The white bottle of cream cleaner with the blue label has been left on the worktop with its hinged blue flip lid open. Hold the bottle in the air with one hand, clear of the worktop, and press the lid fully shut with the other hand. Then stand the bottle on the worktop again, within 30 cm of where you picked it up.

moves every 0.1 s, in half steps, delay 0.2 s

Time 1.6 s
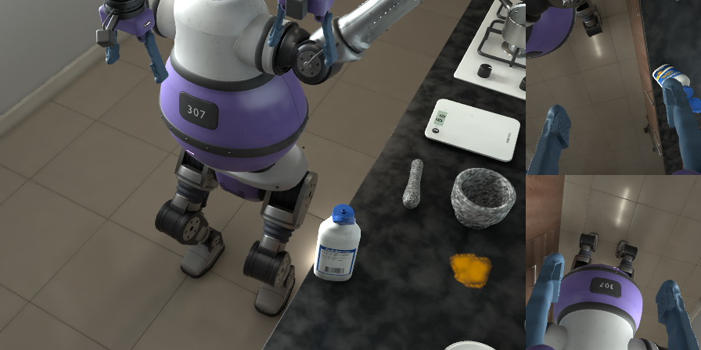C548 R444664465500600500413500549100e395625526 L521653464500600500587500451100e588626499

hold
L502502499501498502500
L503504495504496502500e508508484
L510508490508492504500e514518469
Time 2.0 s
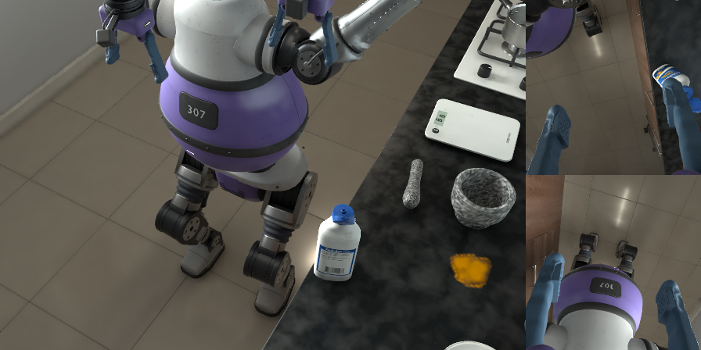C548 R444664465500600500413500549100e395625526 L521653464500600500587500451100e588626499

L516512482512486506500e518524468
L521516475516480508500
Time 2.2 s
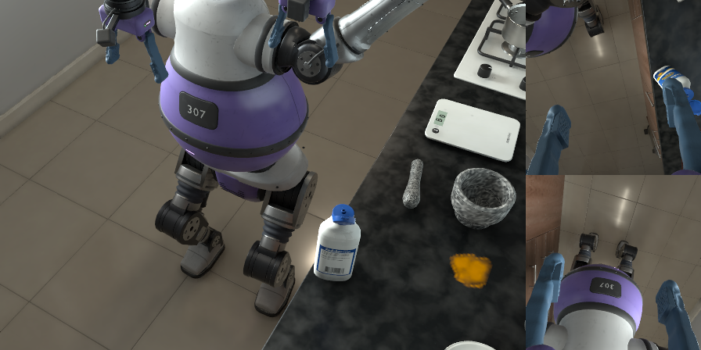C548 R444664465500600500413500549100e395625526 L522654463499600502588502453100e589627498

L524518473517478509500
L528520470520476509500e518522488
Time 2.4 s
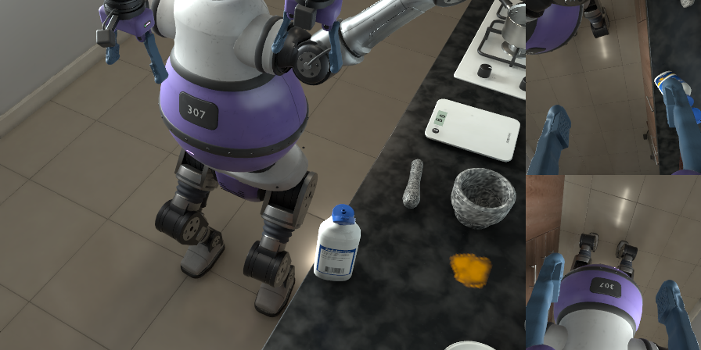C548 R444665465500600500413500549100e395625526 L524655461496600507591507459100e591629494

L528522468520474509500e517520492
L528522468520474509500e517524489
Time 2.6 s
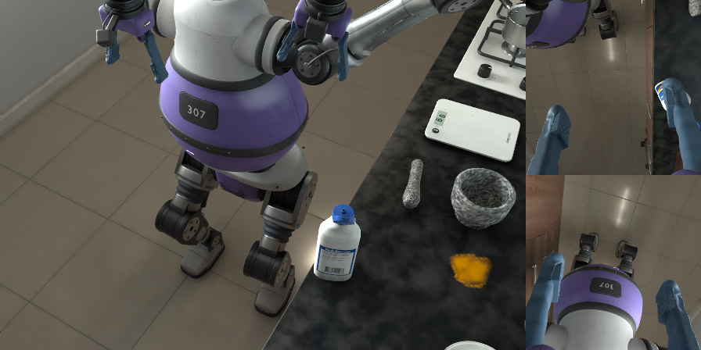C548 R444664465500600500413500549100e395625526 L527657458491599514594513468100e593632492

L528520468522474511500e519528485
L528520468522474511500
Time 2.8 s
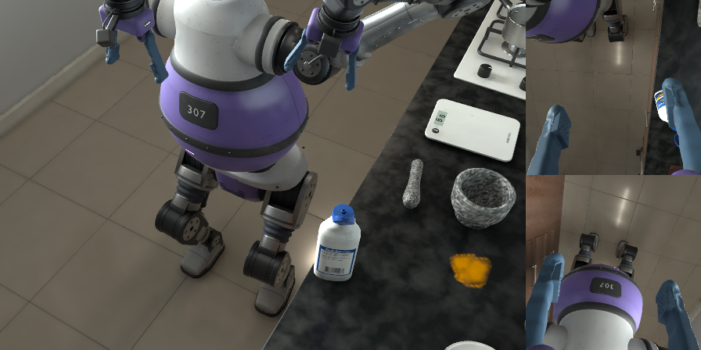C548 R444664465500600500413500549100e394625526 L530660454486597521596519479100e595635491

L528520468522474511500
L528522468522474511500
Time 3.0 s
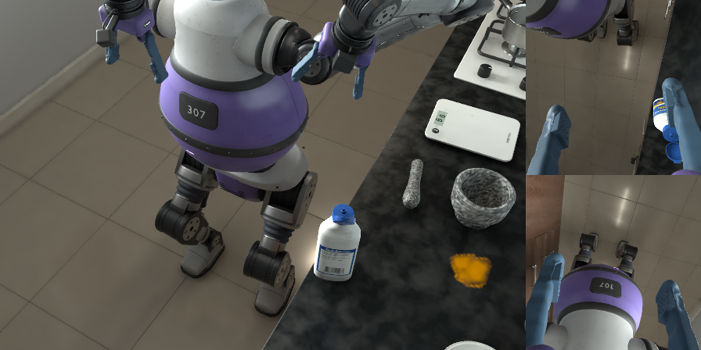C548 R444664465500600500413500549100e395625526 L533662450479594528596525491100e597638489

L527522466520474509500
L527520466520474509500e511522491
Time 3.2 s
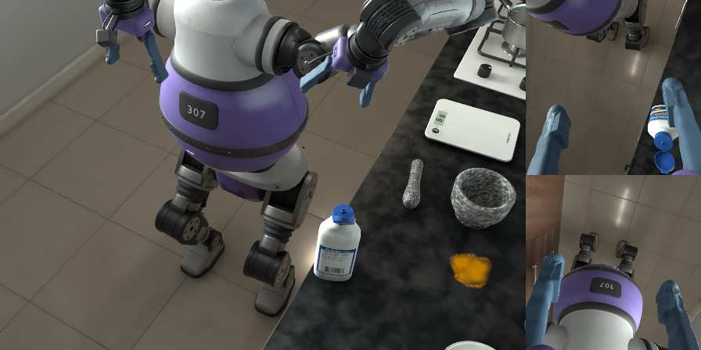C548 R444664465500600500413500549100e395625526 L536664447471590533596529503100e599642487

L528520468520474509500e511520494
L528520468523474510500
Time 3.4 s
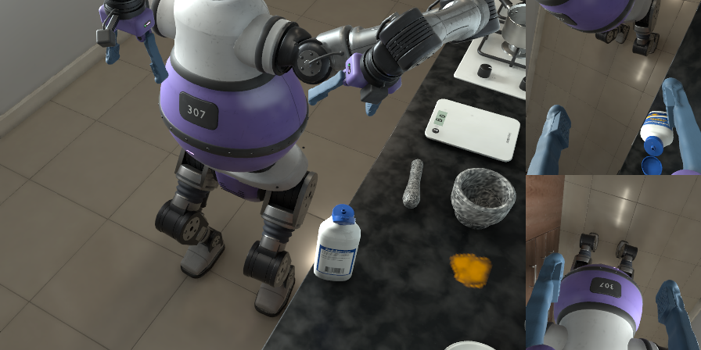C548 R444664465500600500413500549100e395625526 L539667443464586537593532515100e601645485

L527520466523474510500
L528522465520474509500
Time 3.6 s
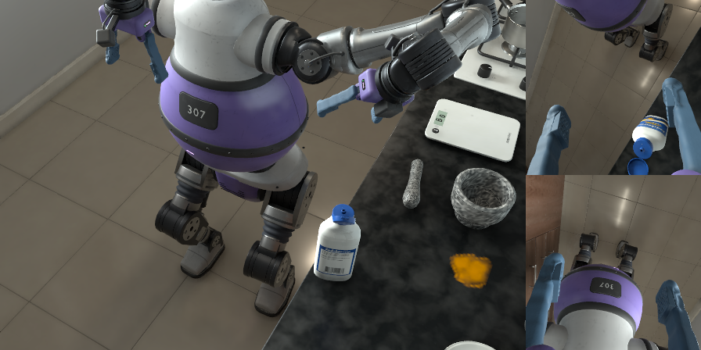C548 R444664465500600500413500549100e395625526 L542669439457581540590534527100e603648485

L527520466520474509500
L527520466522474511500e505514493
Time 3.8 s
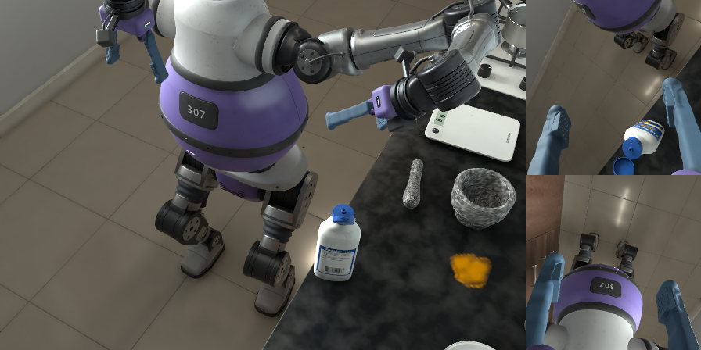C548 R444664465500600500413500549100e394625526 L546671435450575542585535539100e604651483

L528520465522472511500
L528520465522472511500
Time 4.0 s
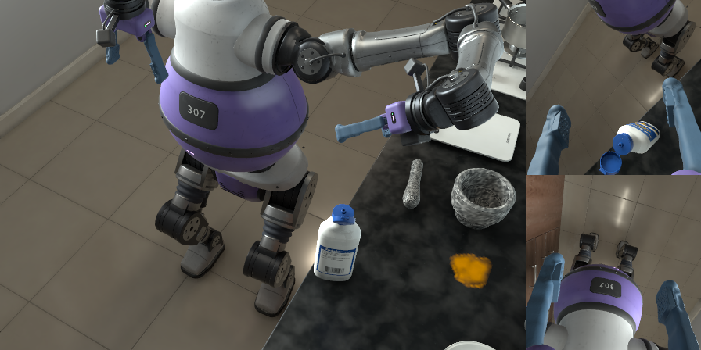C548 R444664465500600500413500549100e394625526 L548673432442570543579535550100e605653482

L527520463520474509500
L527520463520474509500
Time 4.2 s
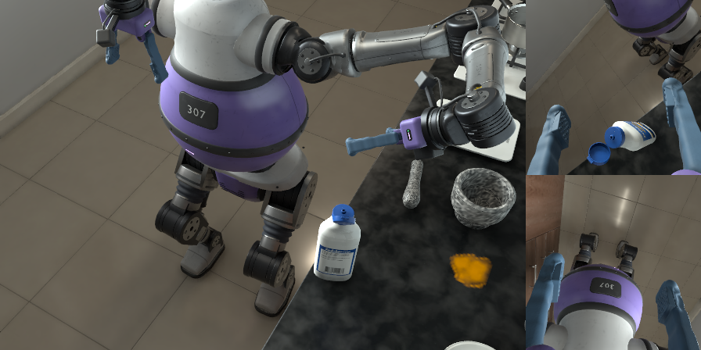C548 R444664465500600500413500549100e394625526 L552676428435563542571533562100e605655482

L527520466522474511500
L528520465522474511500
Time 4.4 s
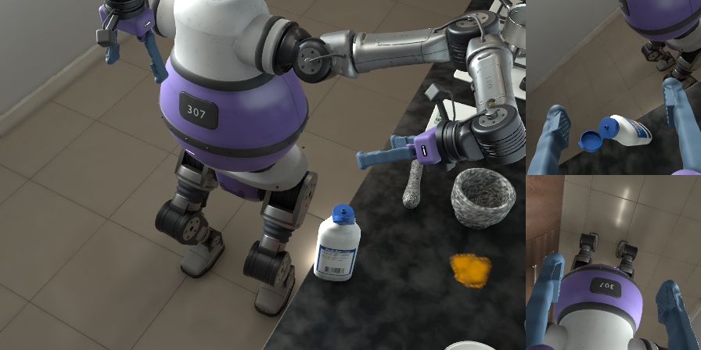C548 R444664465500600500413500549100e394625526 L555678424428557540564531571100e606657480

L527520463522474511500e500512487
L525526464523474510500
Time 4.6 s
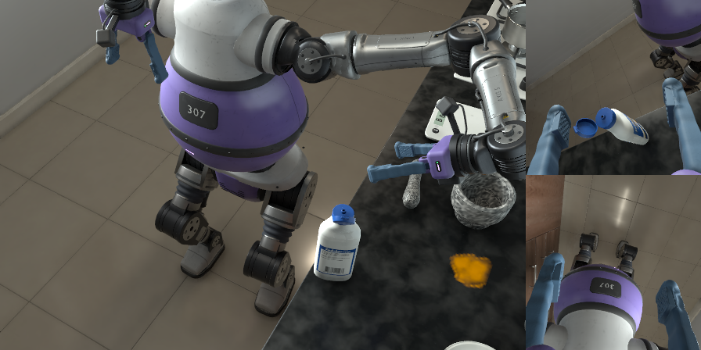C548 R444664465500600500413500549100e394625526 L558680420422551537555527579100e606659479

L525536467523474510500
L520554471520474509500
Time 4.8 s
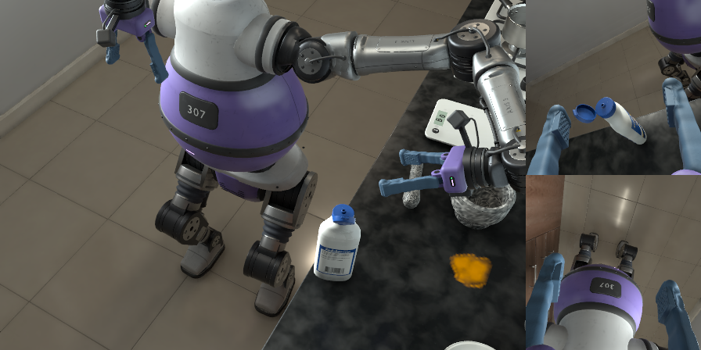C548 R444664465500600500413500549100e394625526 L561683416416544533545522587100e607661478

L514572476520474509500
L505586483517478509500
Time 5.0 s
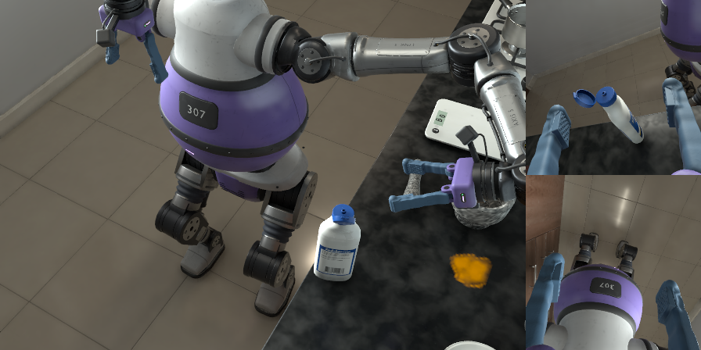C548 R444664465500600500413500549100e394625526 L564687412412538528535515592100e607663477

L497598492515482509500
L493594498512484506500
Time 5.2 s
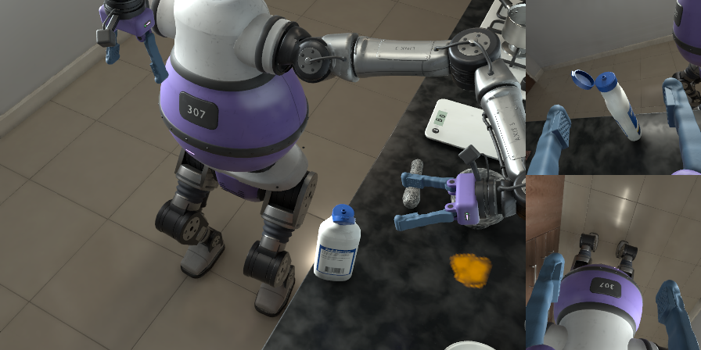C548 R444664465500600500413500549100e394625526 L565696410408533522526509596100e607665477

L494580499510488503500
L496558501507492502500
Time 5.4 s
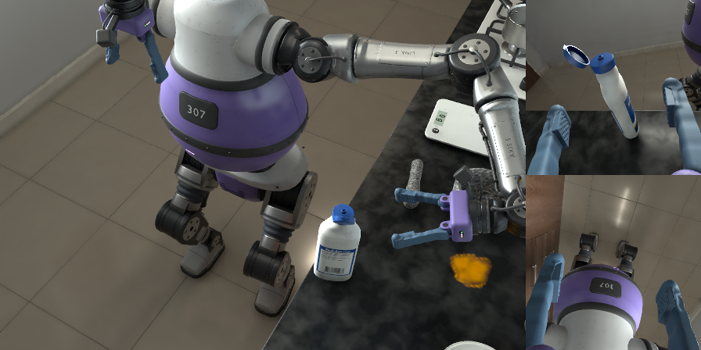C548 R444664465500600500413500549100e394625526 L564707409406528517519505598100e608668476

L497538500504494502500
L500520500
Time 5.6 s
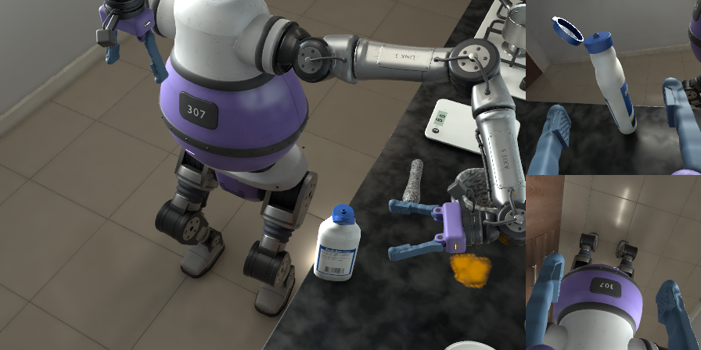C548 R444664465500600500413500549100e394625526 L564715409405527514515501599100e608670475

L500506500
hold
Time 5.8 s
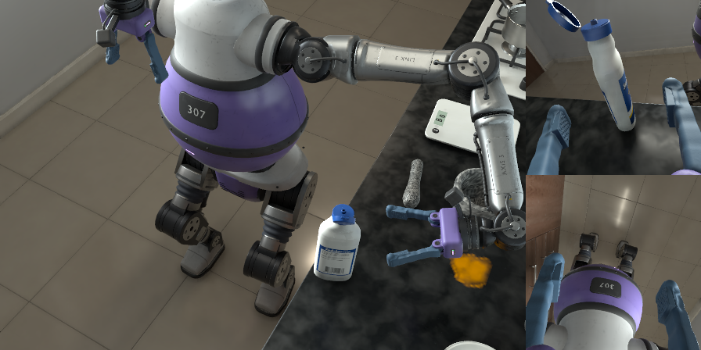C548 R444664465500600500413500549100e394625526 L563719409404526513514500599100e608671474

hold
L493502501
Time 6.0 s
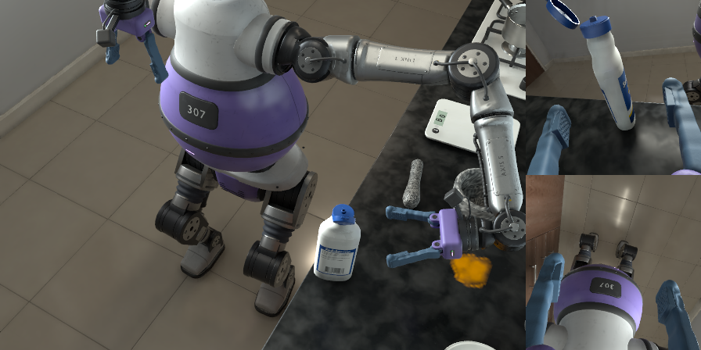C548 R444664465500600500413500549100e394625526 L563719409404526513513500599100e608671474

L481504502
L467508503
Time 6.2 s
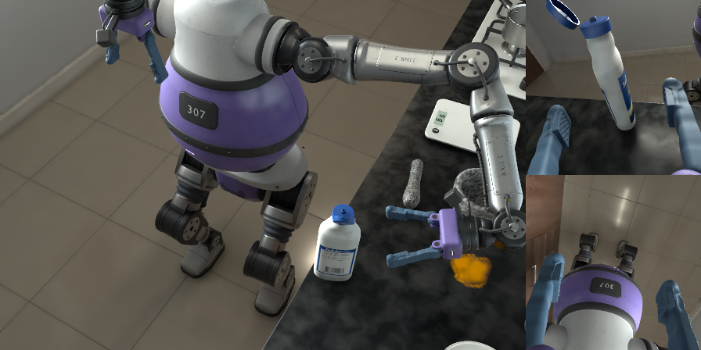C548 R444664465500600500413500549100e394625526 L563719409404526513513500599100e608671474

L454512506
L439516510
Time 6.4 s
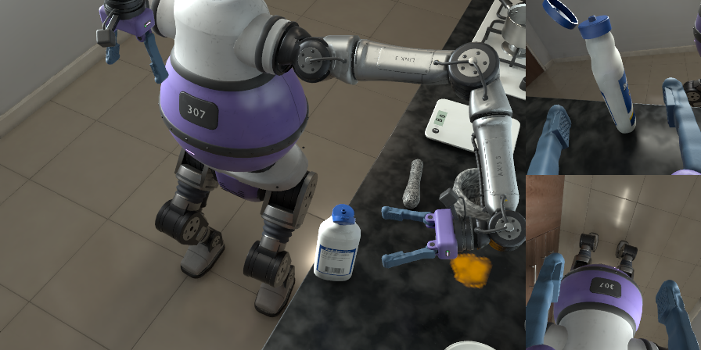C548 R444664465500600500413500549100e395625526 L561720409404526513514500599100e608671474

L432518511e498496497
L438518509e497500492
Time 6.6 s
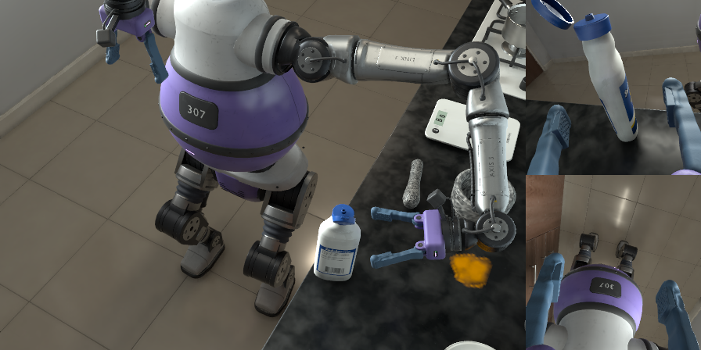C548 R444664465500600500413500549100e395625526 L555721410404526513514500599100e608671475

L449516507500498500460
L464510503500498500460
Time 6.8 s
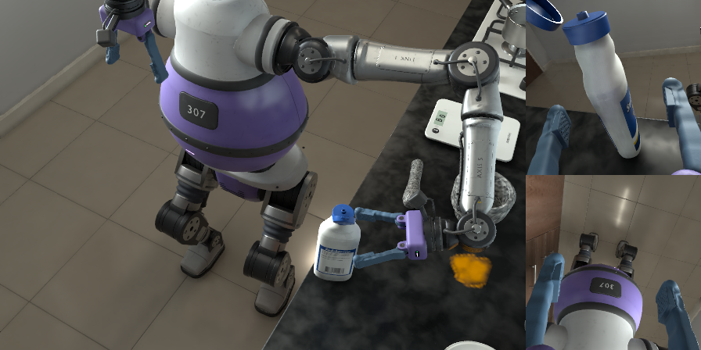C548 R444665465500600500413500549100e395625526 L547723411404526513514500599100e608671474

L478504502500500500460
L491502502500500500460
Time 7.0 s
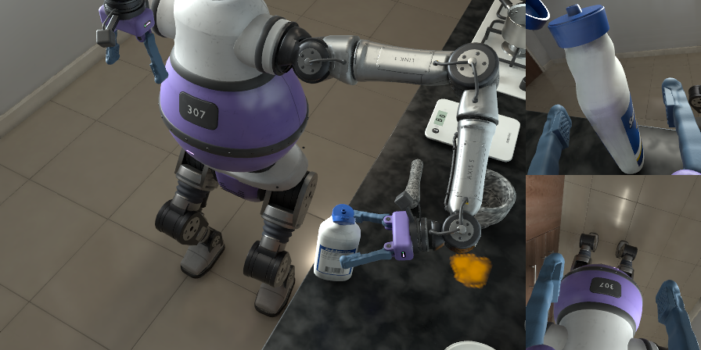C548 R444664465500600500413500549100e395625526 L542725412404526513513500599092e608671474

L498500501500500500460
L501502502502500499460
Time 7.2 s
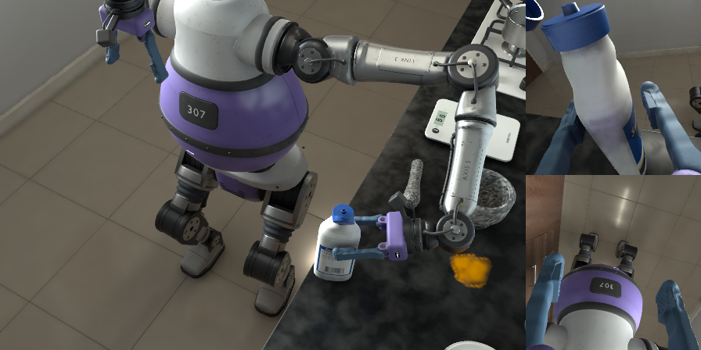C548 R444664465500600500413500549100e395625526 L540725412404526513513500599054e608671473

L502502499500500500490
L503502500500500500490
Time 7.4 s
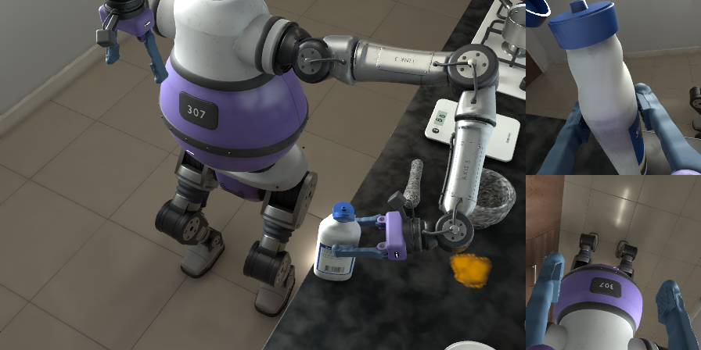C548 R444664465500600500413500549100e395625526 L540725412404526513513500599044e608671473

L502502499500500500490
hold
hold
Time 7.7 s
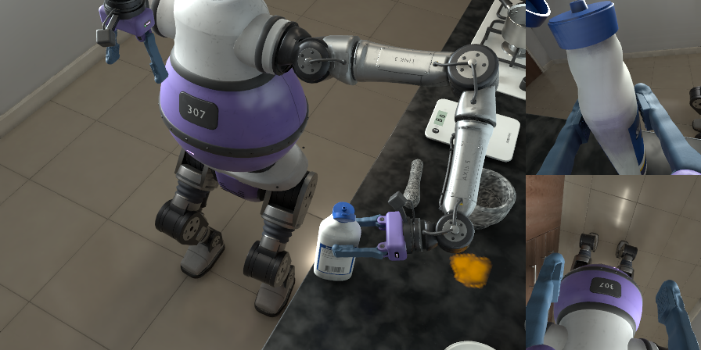C548 R444664465500600500413500549100e395625526 L540725412404525513513500599044e608672473

L501490502
L501478502
L500454500
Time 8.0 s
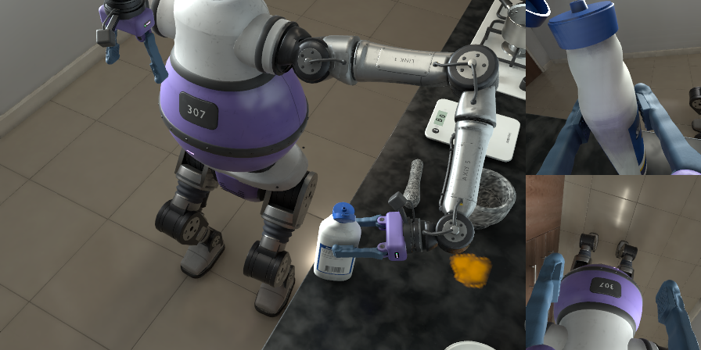C548 R444664465500600500413500549100e395625526 L540725412404525513513500599044e608672473

L498440501
L500444500
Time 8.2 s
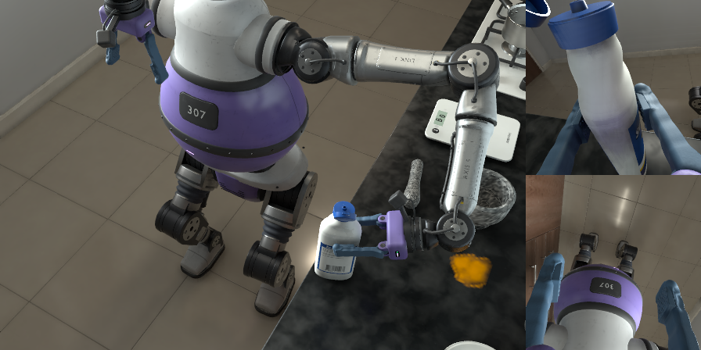C548 R444665465500600500413500549100e395625526 L540724412404526513513500599044e608670474

L500464500
L500482500
